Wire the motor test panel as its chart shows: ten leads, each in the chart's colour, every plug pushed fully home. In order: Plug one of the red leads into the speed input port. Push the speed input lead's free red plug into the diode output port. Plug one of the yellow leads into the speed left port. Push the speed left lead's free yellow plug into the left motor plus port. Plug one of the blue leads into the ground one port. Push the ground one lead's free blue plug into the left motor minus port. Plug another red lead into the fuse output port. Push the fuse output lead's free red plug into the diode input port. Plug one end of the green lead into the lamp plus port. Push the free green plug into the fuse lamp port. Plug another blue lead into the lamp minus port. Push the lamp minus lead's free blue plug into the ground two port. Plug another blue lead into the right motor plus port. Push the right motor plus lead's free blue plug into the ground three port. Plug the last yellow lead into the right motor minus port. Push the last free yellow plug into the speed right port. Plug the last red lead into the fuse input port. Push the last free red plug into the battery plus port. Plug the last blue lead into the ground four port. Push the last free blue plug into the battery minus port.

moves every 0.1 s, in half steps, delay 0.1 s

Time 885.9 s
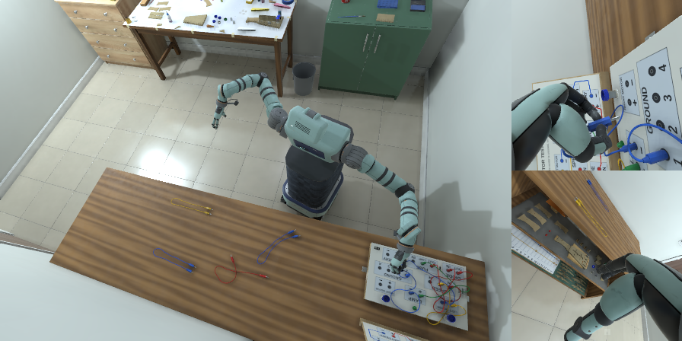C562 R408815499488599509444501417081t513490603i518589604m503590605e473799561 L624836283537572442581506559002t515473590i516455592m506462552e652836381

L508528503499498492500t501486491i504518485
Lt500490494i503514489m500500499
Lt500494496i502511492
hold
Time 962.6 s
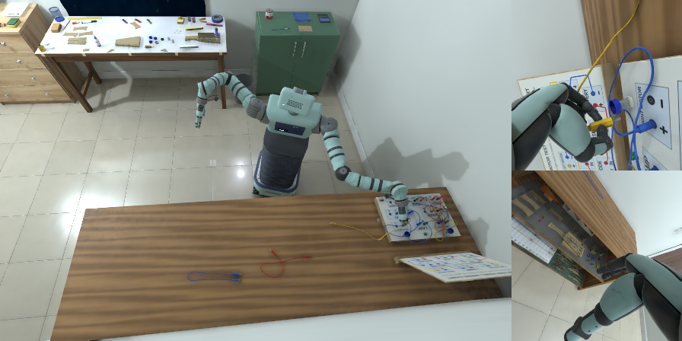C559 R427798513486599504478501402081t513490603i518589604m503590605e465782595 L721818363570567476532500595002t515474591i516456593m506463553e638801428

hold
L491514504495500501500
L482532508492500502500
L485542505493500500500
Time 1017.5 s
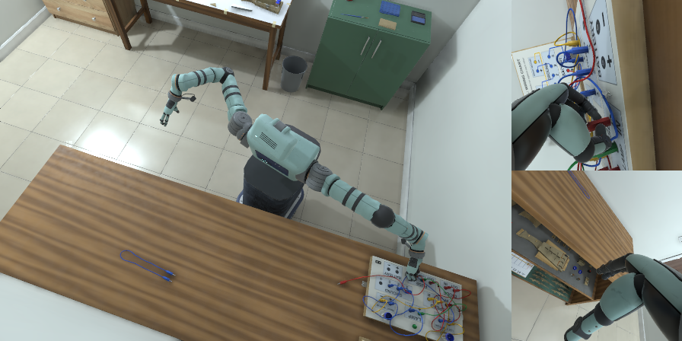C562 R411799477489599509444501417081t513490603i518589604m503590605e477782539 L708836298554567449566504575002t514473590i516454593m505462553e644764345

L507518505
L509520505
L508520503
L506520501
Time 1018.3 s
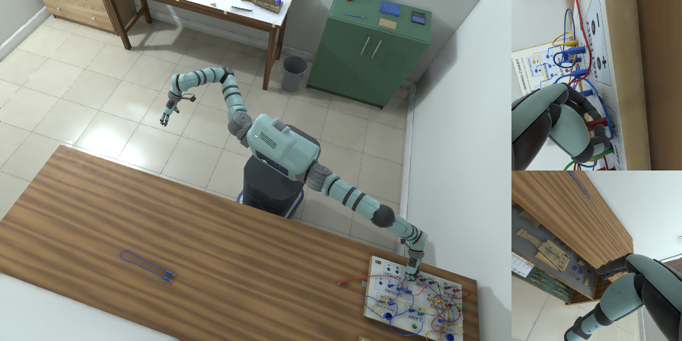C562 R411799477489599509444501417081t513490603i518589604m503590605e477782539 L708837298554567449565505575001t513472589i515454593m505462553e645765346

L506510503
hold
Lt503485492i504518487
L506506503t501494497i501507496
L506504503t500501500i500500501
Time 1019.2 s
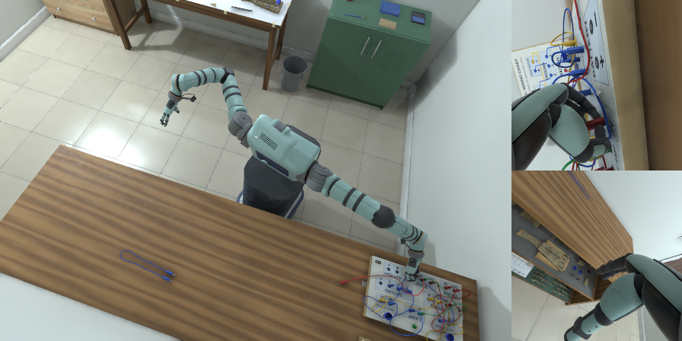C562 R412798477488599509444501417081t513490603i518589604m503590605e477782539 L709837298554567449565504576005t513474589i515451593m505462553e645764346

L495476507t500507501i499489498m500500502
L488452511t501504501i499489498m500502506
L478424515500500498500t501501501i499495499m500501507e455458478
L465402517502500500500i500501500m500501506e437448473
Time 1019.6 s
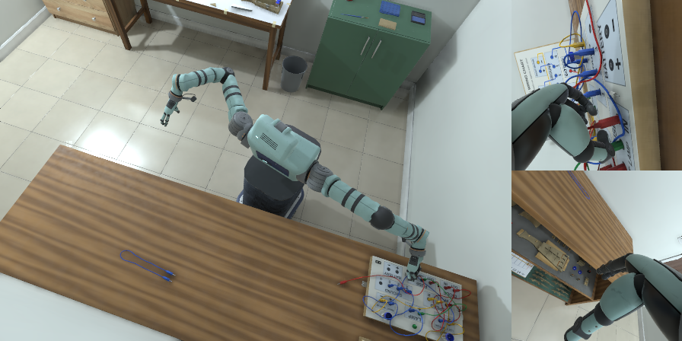C562 R412798477488599509444501417081t513490603i518589604m503590605e477782539 L707830299554567450565504576016t513480590i514440591m505463556e641762344

L453390516509494507500m500500504e419444471
L446388513516486516500
L437390505520480527500
L428400498526476534500m500500501
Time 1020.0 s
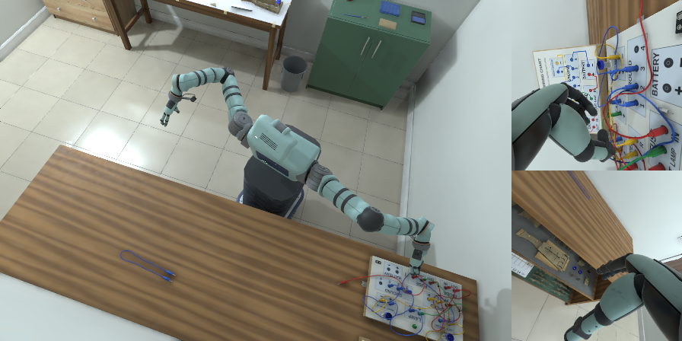C562 R412798477488599509444501417081t513490603i518589604m503590605e477782539 L695807303552576460559503581014t514479590i514442591m505464562e624750337

L424416491527472538500
L427434486525470540500
L430452482522472542500
L436466483519474541500
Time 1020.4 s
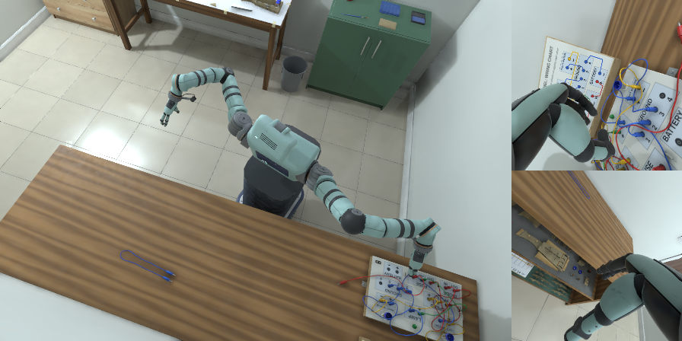C562 R412798477488599509444501417081t513490603i518589604m503590605e477782539 L678791301533593485540501592013t514479590i514442592m505464562e606745333

L450478485513478534500
L467488491509484525500
L484494496
L496498499499500504500
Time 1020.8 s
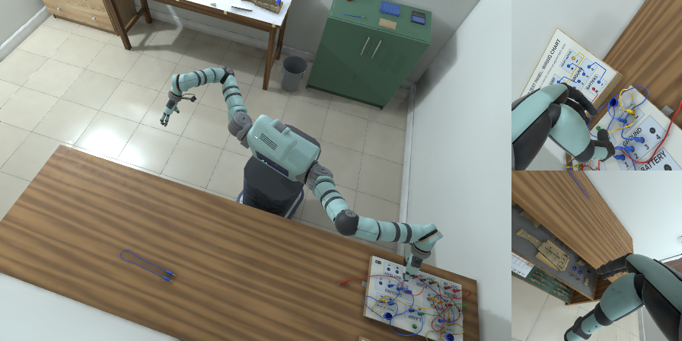C562 R412798477488599509444501417081t513490603i518589604m503590605e477782539 L667787298513599497526499597013t514479590i514442592m505464562e600745332

L500498502500500502500
L502498502
hold
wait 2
R500504500 L500504500
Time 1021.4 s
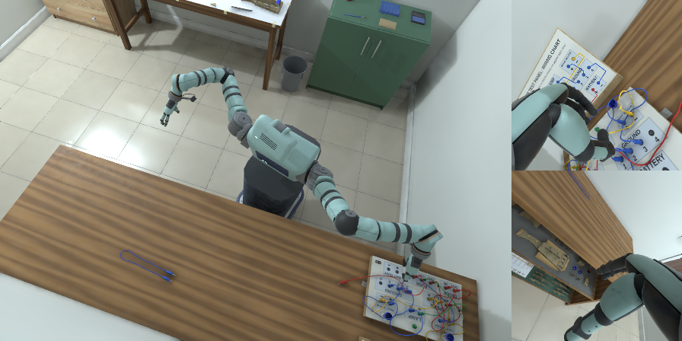C562 R412798477488599509444501417081t513490603i518589604m503590605e477782539 L667787298511599497526500597013t514479590i514442592m505464562e600745332

R500518500e507496495 L498518498e495538481
R498534498502500498500e516500488 L498534498e494566471
R499546496e517518482 L499548496502500498500e496578469
R498550498e516536484 L500552498e498576471
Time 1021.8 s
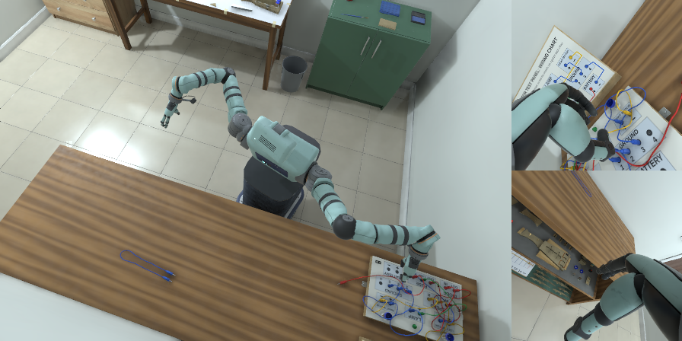C562 R411803477489599510444502417081t513490603i518589604m503590605e479783538 L667792298512599497526500597013t514479590i514442592m505464562e600753328

R502542502e514540486 L502542502e501564478
R503534506e512536486 L503532506e502554482
R503530506e512534484 L505528509e504552484
R503520506498500502500e513532480 L505520507498500502500e508550487
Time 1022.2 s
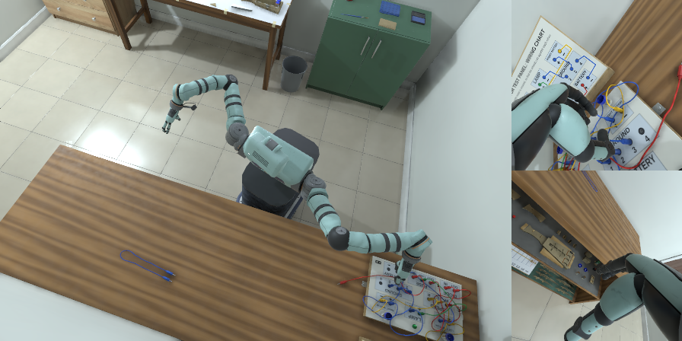C562 R411814476489599510444502417081t513490603i518589604m503590605e483791534 L666802297512599498526499597013t514479590i514442592m505464562e600768323

R503504505e510520487 L503504505e507530493
Le504508499
hold
hold
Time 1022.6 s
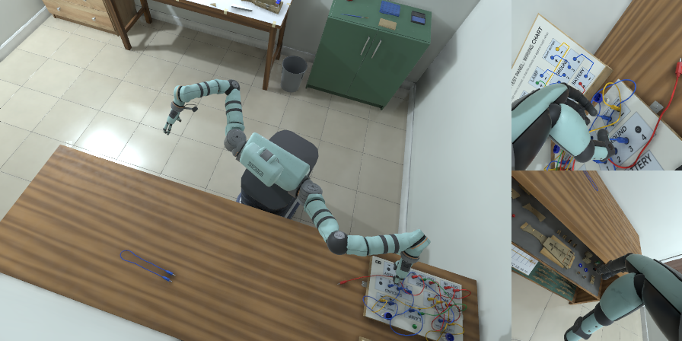C562 R411816476488599510444501417081t513490603i518589604m503590605e485796532 L667805298512599497526500597013t514479590i514442592m505464562e601774322

R500500502
B499500500
B492497501
B481493501
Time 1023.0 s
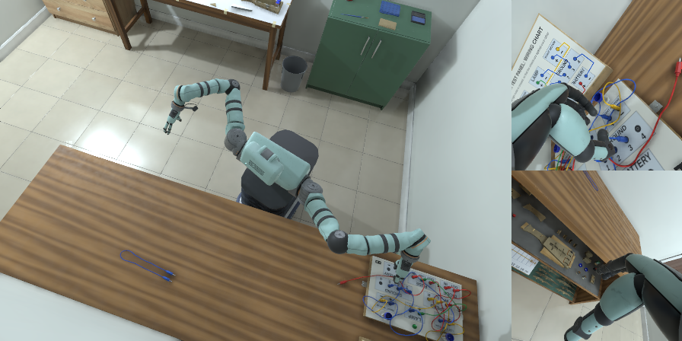C562 R412816477488599509444501417081t513490603i518589604m503590605e485796532 L667805298512599497526500597013t514479590i514442592m505464562e601774322

B476492500
B482494500
hold
hold
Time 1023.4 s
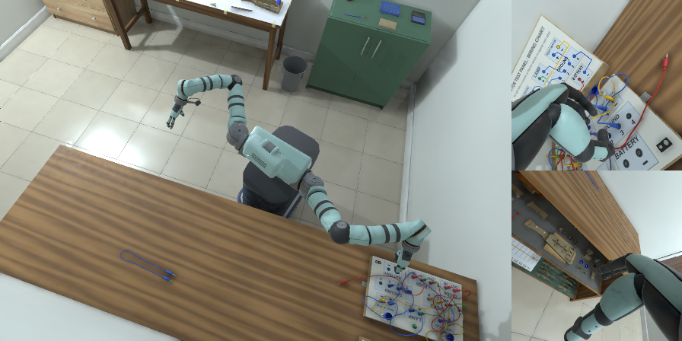C562 R414816487488599508444500417081t513490603i518589604m503590605e488796540 L670804309511599496525501597013t514479590i514442592m505464562e604774331

hold
hold
L506492513
hold
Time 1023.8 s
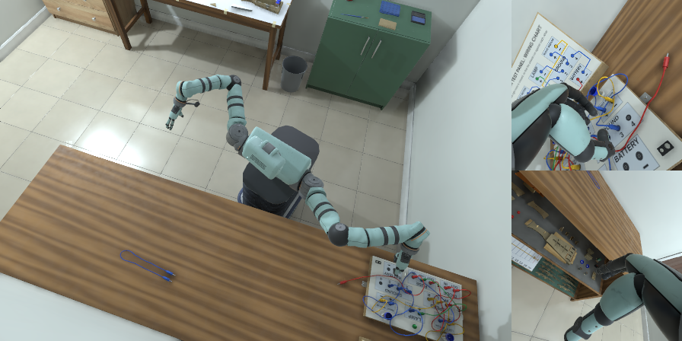C562 R414816484488599510444502417081t513490603i518589604m503590605e487796540 L669805306512599498525499597013t514479590i514442592m505464562e603774330

hold
hold
hold
hold
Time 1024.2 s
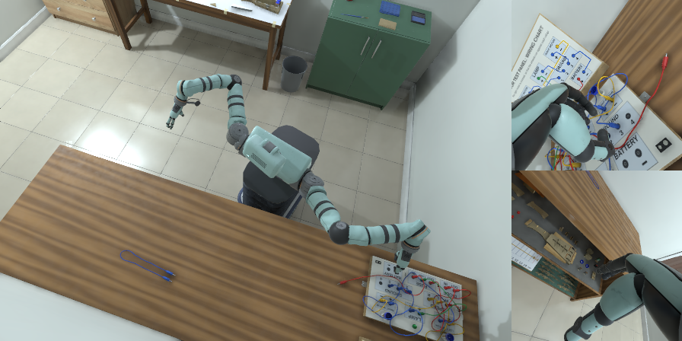C562 R414816485488599510444501417081t513490603i518589604m503590605e487796540 L670805307512599497525500597013t514479590i514442592m505464562e603774331

L490496499501494508500
L473496492503488519500
L458500486506482531500
L448508483507476539500
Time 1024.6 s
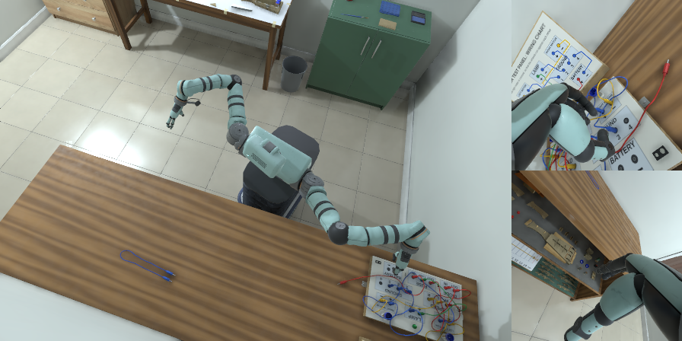C562 R414816486488599509444501417081t513490603i518589604m503590605e487796540 L666805306505600499521500598013t514479590i514442592m505464562e602774330

L444516480504474541500
L444524480502472543500
L444534480500472544500
L446546482498474544500e473518488
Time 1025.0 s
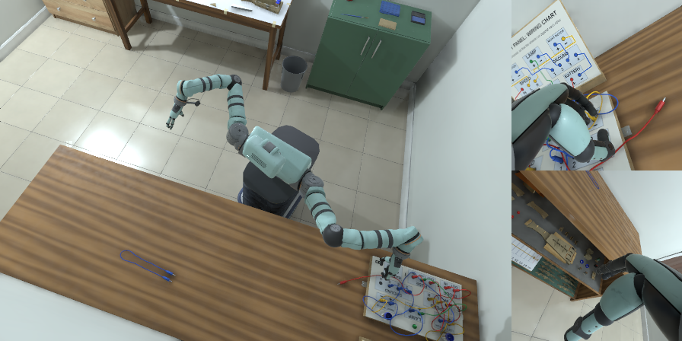C562 R414816485488599509444501417081t513490603i518589604m503590605e487796540 L653809301474597500501500600013t514479590i514442592m505464562e597776328

L448560483496474544500e475520488
L452572483494474544500e476532485
L461580487493478535500
L473578492494484525500
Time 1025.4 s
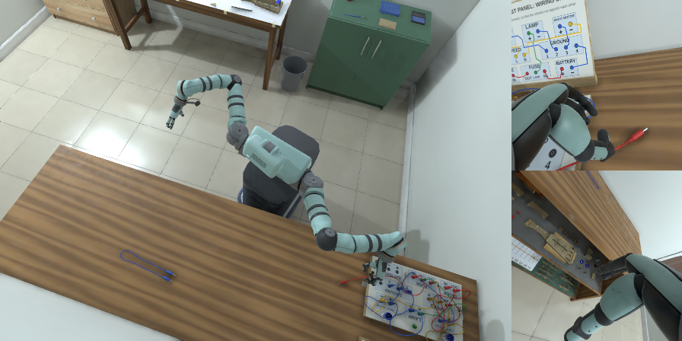C562 R414816485488599509444501417081t513490603i518589604m503590605e487796540 L640822297444582489480500598013t514479590i514442592m505464562e591782325

L484558496496492514500
L492536499
L498516502
hold
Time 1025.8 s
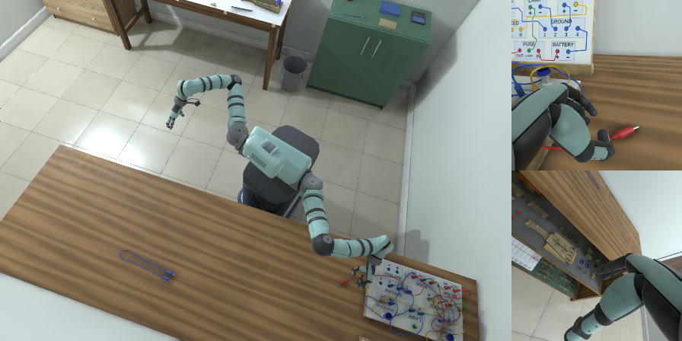C562 R414816485488599509444501417081t513490603i518589604m503590605e487796540 L635836295435574481473500596013t514479590i514442592m505464562e590789322

hold
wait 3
L500498500
hold
hold
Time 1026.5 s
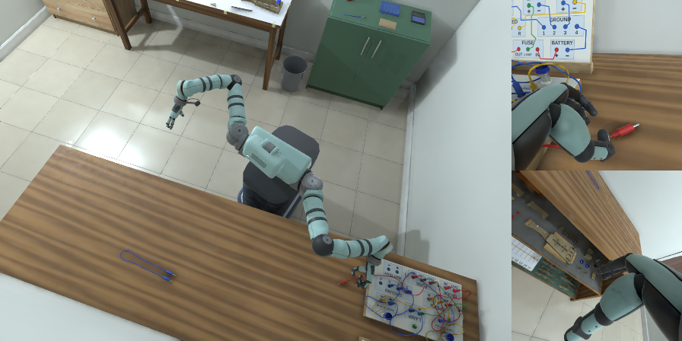C562 R414816485488599509444501417081t513490603i518589604m503590605e487796540 L635836295436574482473500596013t514479590i514442592m505464562e590790322

hold
L480512499500492500500t500502500i500497500
L458526494500488500500
L457528492500492500500
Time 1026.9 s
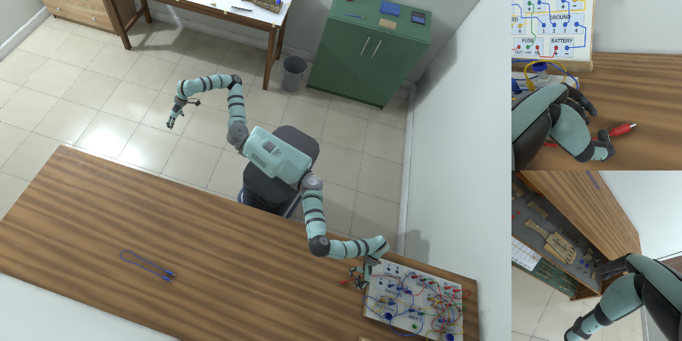C562 R414816486488599509444501417081t513490603i518589604m503590605e487796540 L632839294437575479469500595015t514480590i514441592m505464562e587792321

L467524491
L479520493
L488516496
L494512499
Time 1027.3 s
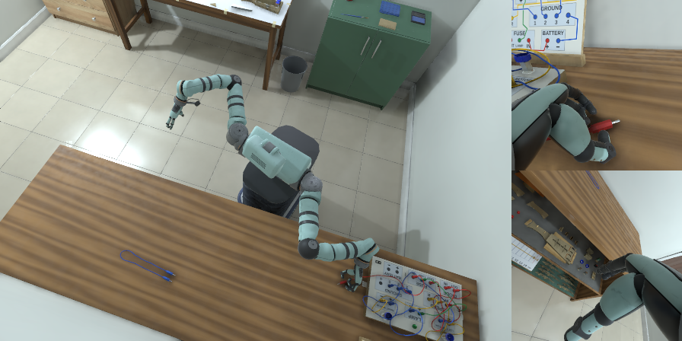C562 R414816485488599509444501417081t513490603i518589604m503590605e487796540 L625844292437574478467500594017t514481590i514439592m505464562e577800321

L496508501
hold
hold
hold
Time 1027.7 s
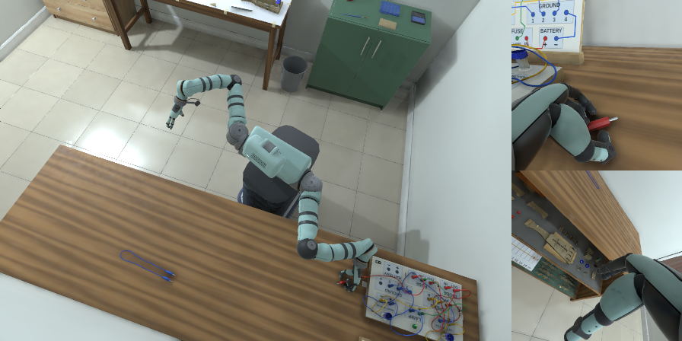C562 R414816486488599509444501417081t513490603i518589604m503590605e487796540 L624846292437574478467500594017t514481590i514439592m505464561e576801321

Lm500499502
Lt501497500i500503500
Lt501495500i500505500
Lm500500502
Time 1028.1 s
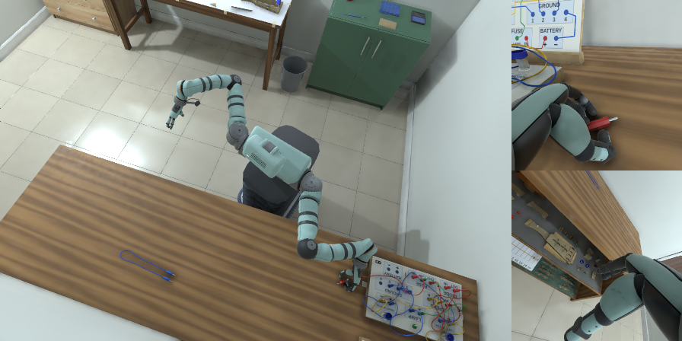C562 R414816486488599509444501417081t513490603i518589604m503590605e487796540 L624846292437575478467500594015t514480590i514441592m505463561e576801321

Li500505500
Li501505500
Lt500499500i501505500
Lt500498500i501505500
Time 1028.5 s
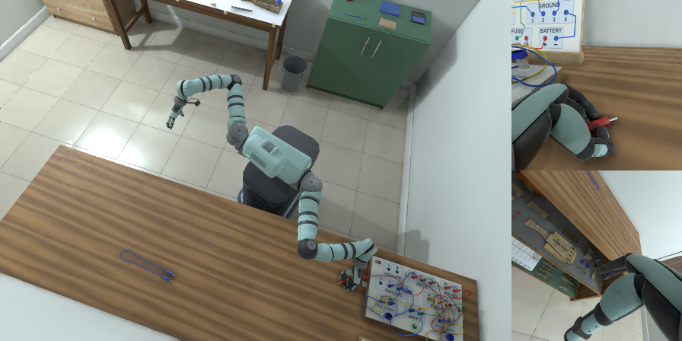C562 R414816485488599509444501417081t513490603i518589604m503590605e487796540 L624846292437575478467500594008t515476590i515447592m505464561e576801321

Lt500497500i500505500
Lt500497500i500505500
Lt500497500i500505500
Lt500497500i500500499
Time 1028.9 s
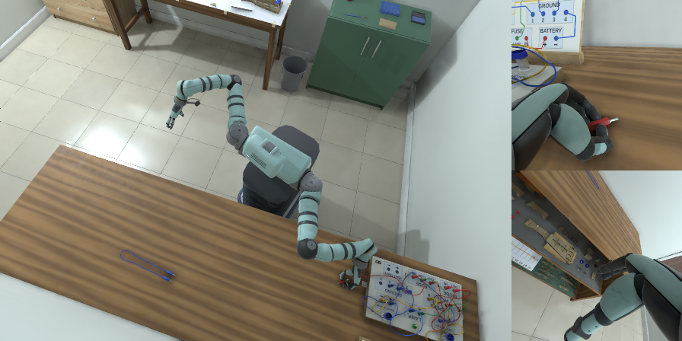C562 R414816485488599509444501417081t513490603i518589604m503590605e487796540 L624846292437575478467500594003t515473591i515452592m506464561e576801321

Lt500497498i501504497m500500501
Lt502489493i503512492m500500499
Lt502481488i504519487m500500497
L502500500t503479486i505520485
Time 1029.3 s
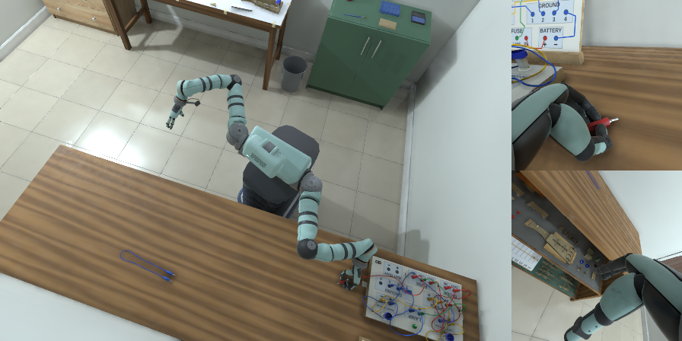C562 R414816485488599509444501417081t513490603i518589604m503590605e487796540 L624846292437575478467500594002t515473590i515453591m506464560e576801320

Lt503478486i505521484m500500497
Lm500500497
Lt502481489i504518487
Lt502482489m500500497
Lt502480487i505519485
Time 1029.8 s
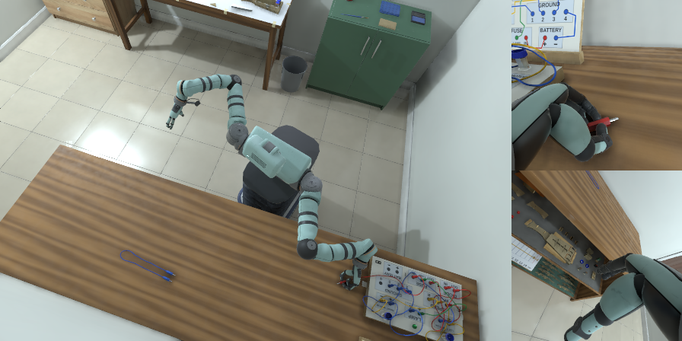C562 R414816485488599509444501417081t513490603i518589604m503590605e487796540 L624846292437574478467500594001t515472591i516454592m506463556e576802320

Lt502478485i505521483m500500498
Lm500499498
hold
Lt503480487i505519485
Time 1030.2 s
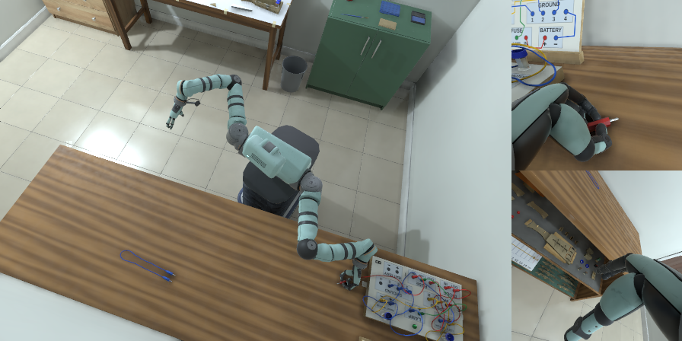C562 R414816485488599509444501417081t513490603i518589604m503590605e487796540 L624846292437574478467500594001t515472590i515454592m506463553e576802320

L502494502t503478485i505521482
L502476502
L506450503500500498500t503480487i505519485
L516418504501502494500t502484490i504516488m500499499
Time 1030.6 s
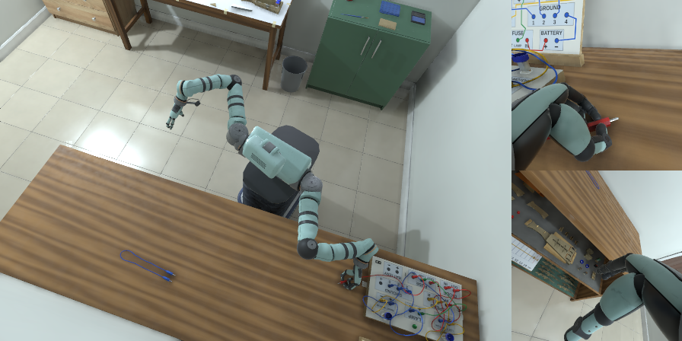C562 R414816485488599510444501417081t513490603i518589604m503590605e487796540 L625843292437575478467500594001t515472591i516454592m506462553e576800321

L527396506504506488500t501488493i503512491
L545394508508512475500t501486492i503514490
L559402508509516461500t502484490i504516488
L567420509511518453500t502482489i504518487m500501501
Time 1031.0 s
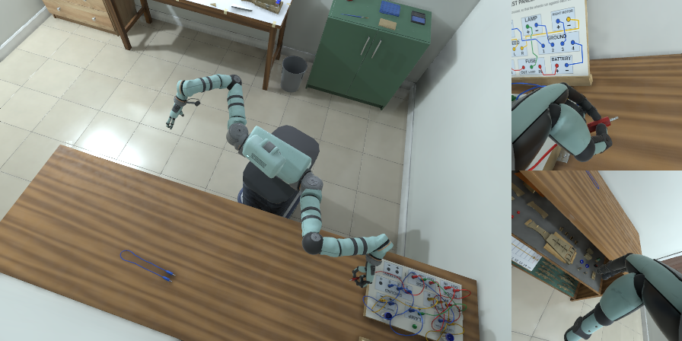C562 R414816486488599509444501417081t513490603i518589604m503590605e487796540 L633821293448584486474500596002t515472591i516454592m506461552e579788323

L571440512511520451500t502480487i505519485
L575456514507520450500t502478485i505521482
L575468514505520450500
L573480514503520450500
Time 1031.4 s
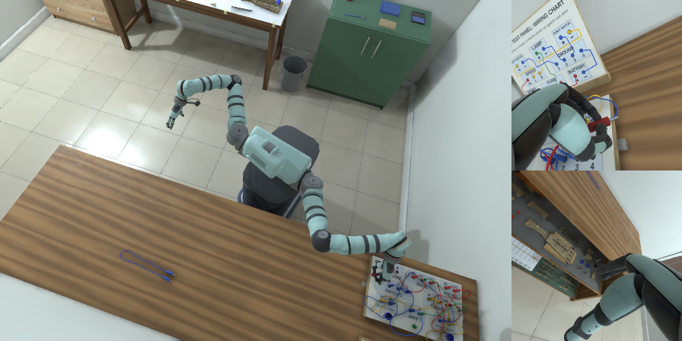C562 R414816485488599509444501417081t513490603i518589604m503590605e487796540 L650810296482598498489500599001t515472591i516454592m506462553e588783324

L573490514501520450500
L573498514499518449500e523520493
L572504516499518449500
L570512518497520449500
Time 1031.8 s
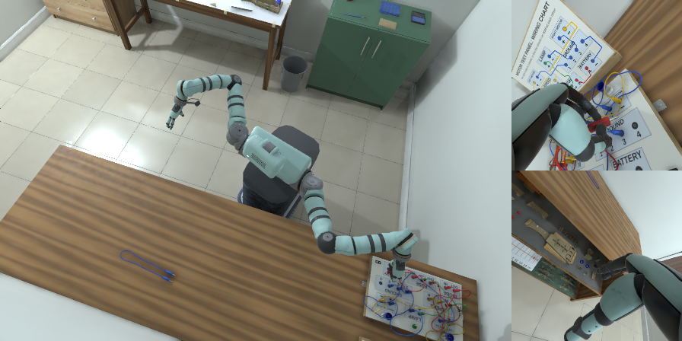C562 R414816485488599509444501417081t513490603i518589604m503590605e487796540 L668808299520598499504500600001t515472591i516454592m506462553e594786324

L568522518493520449500
L565532515491518450500
L559540514491518452500
L546548515490516456500
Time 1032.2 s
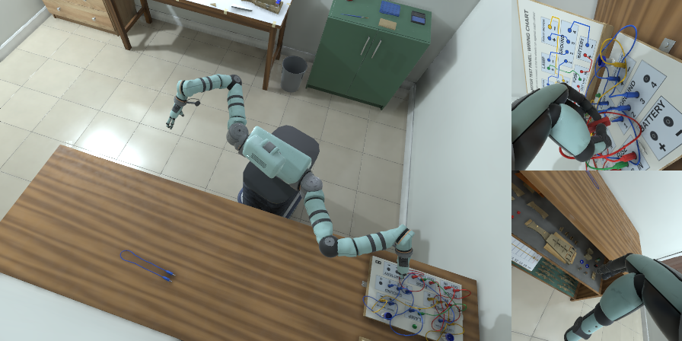C562 R414816485488599509444501417081t513490603i518589604m503590605e487796540 L684814302555583488520501598001t515472591i516454592m506462553e598793322

L533550513491514464500
L519542507495508477500t503480487i505519485
L510532503497504490500t503482489i504518487
L502516502t502484490i504516488
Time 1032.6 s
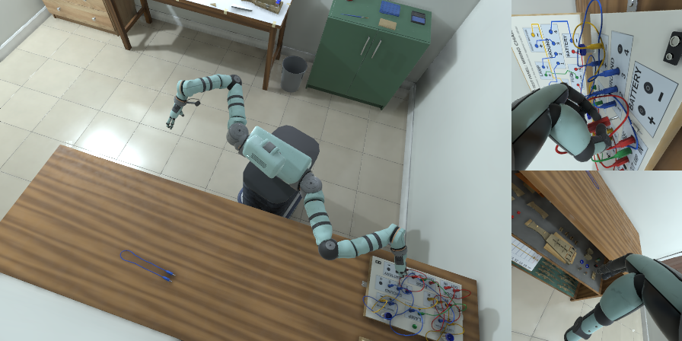C562 R414816485488599509444501417081t513490603i518589604m503590605e487796540 L691824303571567479528500596001t515472591i515454592m506462553e599800321

Lt501488494i502512492m500499499
L500498502t501490494i502511493
hold
hold
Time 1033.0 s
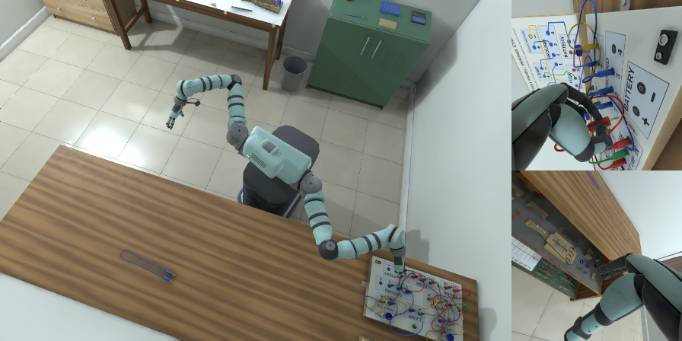C562 R414816485488599509444501417081t513490603i518589604m503590605e487796540 L691826304571567478529500596002t515472591i517454592m506462552e599801320

hold
L501504506492500503500
L501512510483500506500
L501516508485500504500
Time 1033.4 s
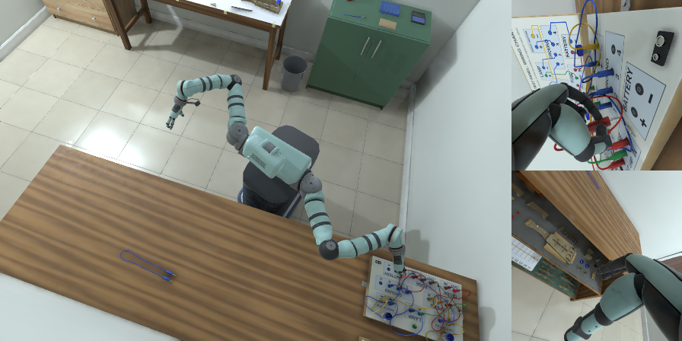C562 R414816485488599509444501417081t513490603i518589604m503590605e487796540 L691827304570567475529505596002t515473590i517454592m506461552e600801320

L501516504492500503500
L502514502
L502512498
L505508497
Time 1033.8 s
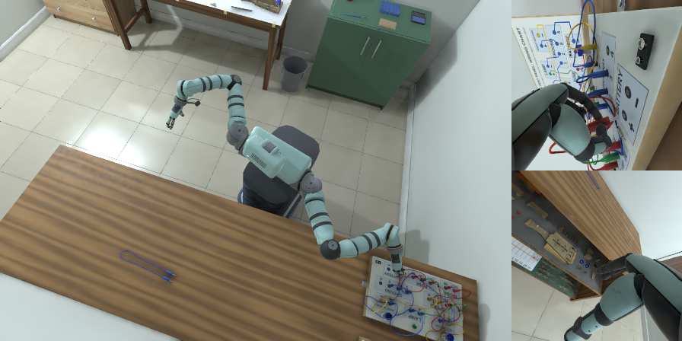C562 R414816485488599509444501417081t513490603i518589604m503590605e487796540 L691831304569567472529511595002t515473590i517454592m506461552e601801321

L505506495
L505506495
L505506495
L500504500
